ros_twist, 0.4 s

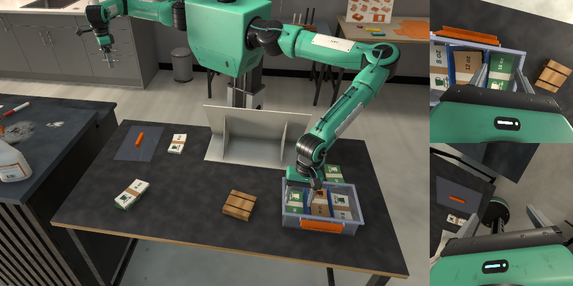R 423 -419 323, 0 -1 -100, -39 -92 1, 110. L 439 615 101, 20 6 -98, 49 -87 5, 63. Base. Camera 1097 824 893, -58 -51 -64, -64 77 -2

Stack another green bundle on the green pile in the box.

right_twist: {linear: {x: 0.000, y: 0.000, z: 0.000}, angular: {x: 0.00, y: 0.00, z: 0.00}}
right_gripper: {position: 0.110}
left_twist: {linear: {x: -0.033, y: -0.024, z: 0.007}, angular: {x: -0.15, y: 0.45, z: -0.01}}
left_gripper: {position: 0.018}
cmd_vel: {linear: {x: 0.000, y: 0.000}, angular: {z: 0.000}}
